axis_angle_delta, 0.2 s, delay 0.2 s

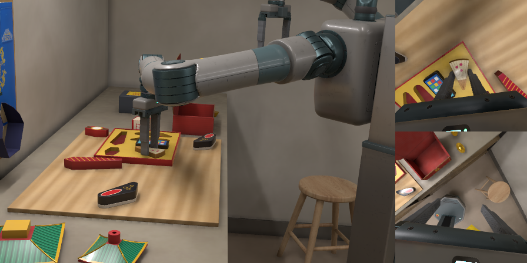R 504 -134 320, 0 0 -100, 0 -100 0, 128. L 440 499 43, 0 0 -100, -32 95 0, 42. Base. Camera -803 1483 545, 70 -67 -27, -68 -73 5

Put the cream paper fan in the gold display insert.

right position: 0.0 0.0 0.0
left position: 0.1 0.0 0.0; gripper: 5.7
base: 0.0 0.0 0.0
